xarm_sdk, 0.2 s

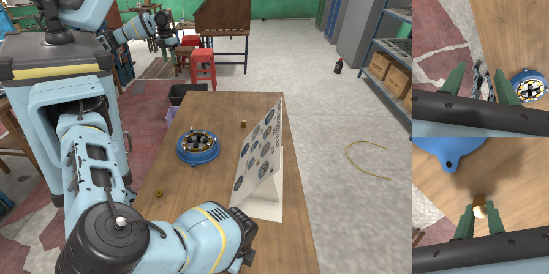R 221 -566 42, 0 0 -100, 86 50 0, 21. L 460 378 318, -1 0 -100, 38 -93 0, 50. Base. Camera 41 -794 745, 36 70 -62, 87 -50 -6
right.set_servo_cartesian([221.4, -566.0, 42.1, 180.0, 0.0, 120.3])
right.set_gripper_position(164)
left.set_servo_cartesian([459.7, 378.2, 318.3, 180.0, 0.4, 22.3])
left.set_gripper_position(388)
base.move(0.0, 0.0, 0.0)

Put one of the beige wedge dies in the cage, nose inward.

right.set_servo_cartesian([221.7, -566.1, 71.0, 179.9, 0.0, 120.3])
right.set_gripper_position(0)
left.set_servo_cartesian([459.6, 378.3, 318.4, 180.0, 0.4, 22.3])
base.move(0.0, -0.1, 0.0)
